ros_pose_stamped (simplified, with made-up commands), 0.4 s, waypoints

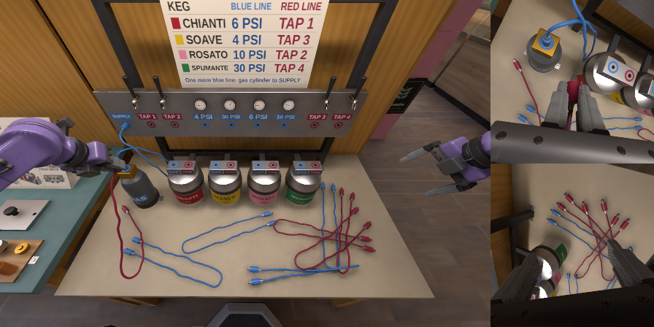R 456 -477 334, 31 14 -94, -85 -41 -34, 94. L 492 387 321, 48 -8 -87, 22 -95 21, 17. Base. Head 1 48. Camera 129 1 740, 67 1 -74, 1 -100 0
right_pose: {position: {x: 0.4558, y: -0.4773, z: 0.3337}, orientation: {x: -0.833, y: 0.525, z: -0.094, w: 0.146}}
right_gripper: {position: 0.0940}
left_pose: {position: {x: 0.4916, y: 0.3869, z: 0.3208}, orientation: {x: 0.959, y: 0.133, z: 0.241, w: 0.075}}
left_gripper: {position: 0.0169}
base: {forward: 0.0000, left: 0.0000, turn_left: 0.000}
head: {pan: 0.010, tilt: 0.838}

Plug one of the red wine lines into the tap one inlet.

right_pose: {position: {x: 0.4558, y: -0.4772, z: 0.3336}, orientation: {x: -0.833, y: 0.525, z: -0.094, w: 0.146}}
left_pose: {position: {x: 0.6102, y: 0.3655, z: 0.3229}, orientation: {x: 0.922, y: 0.030, z: 0.384, w: 0.026}}
left_gripper: {position: 0.0003}
